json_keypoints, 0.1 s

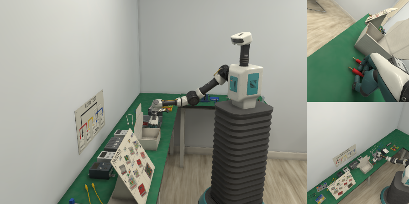R 542 -352 -3, 5 8 -100, 51 86 10, 5, tips 17 33 106, 18 61 108, 6 43 75, -10 40 66, -22 39 60. Base. Camera 1325 1625 920, -35 -89 -30, -93 37 -1
{"arm": {"points": [535.7, -362.2, 116.0, 535.6, -362.6, -4.6, 548.1, -341.6, -2.2], "thumb": [17.1, 32.7, 106.1], "index": [17.9, 61.1, 108.0], "middle": [6.1, 43.3, 74.6], "ring": [-9.7, 40.2, 66.0], "little": [-21.5, 39.1, 59.8]}, "base": [0.0, 0.0, 0.000]}

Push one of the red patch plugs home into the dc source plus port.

{"arm": {"points": [535.3, -361.8, 114.5, 535.4, -361.6, -6.1, 547.4, -341.3, -3.7], "thumb": [17.1, 34.0, 106.7], "index": [17.9, 62.2, 108.0], "middle": [6.0, 43.4, 74.7], "ring": [-9.7, 40.2, 66.5], "little": [-21.3, 38.9, 60.1]}, "base": [0.1, 0.2, 0.000]}
